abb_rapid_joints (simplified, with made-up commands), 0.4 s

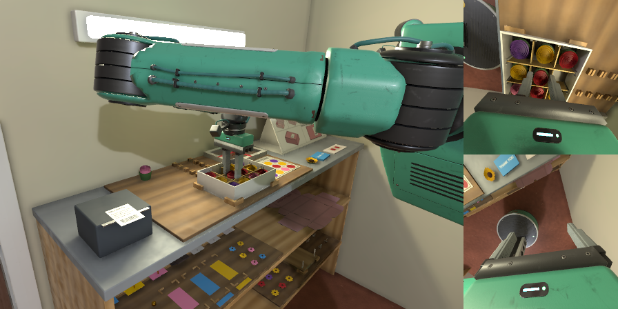R joints 146 79 -127 124 -72 100 -137, 412 -406 1074, 0 0 -100, 0 -100 0, 110. L joints 93 44 -106 111 -92 76 -10, 534 191 861, -1 0 -100, 97 23 -1, 34. Torso joints 587. Base. Camera -106 654 1195, 77 -55 -33, -57 -82 4
T_ROB_R: MoveAbsJ [145.5,79.4,-126.8,124.2,-72.3,99.8,-136.8], v10, fine, tool0;
T_ROB_R: g_MoveTo 110.0;
T_ROB_L: MoveAbsJ [93.2,44.0,-105.9,110.5,-92.3,76.3,-10.1], v10, fine, tool0;
T_ROB_L: g_MoveTo 33.6;
Set_torso [587.2];
Set_base [0.0,0.0,0.0];

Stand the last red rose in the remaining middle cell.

T_ROB_L: MoveAbsJ [93.8,44.4,-105.4,110.7,-91.6,76.8,-10.5], v20, fine, tool0;
T_ROB_L: g_MoveTo 37.7;
